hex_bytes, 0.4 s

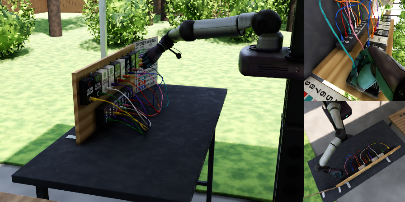R -48 464 2040, -71 65 26, -23 13 -96, 2, tips 18 34 106, 19 57 108, 7 45 62, -10 44 55, -22 42 51. Base. Camera 645, 0 31 95, 100 0 0

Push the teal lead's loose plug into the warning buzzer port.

7B27F78557F6820800FFF800800800800800800800800800800800800800800800800800800
